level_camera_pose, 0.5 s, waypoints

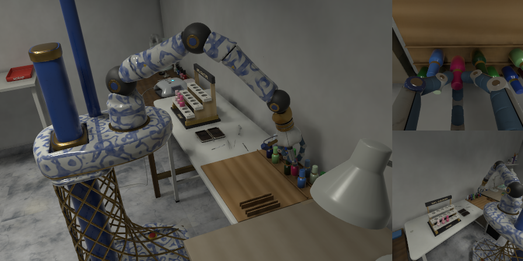R 292 682 1031, 27 96 9, 18 -14 97, 14, tips 0 -16 146, 13 7 146, -13 7 146. Base. Camera 778, -4 46 89, 100 9 0
R573670508527596509518486597014t500500500i500500500m500500500 B500500500

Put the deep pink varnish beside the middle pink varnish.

R566649521526596508518487597000t500512494i485492491m514492492
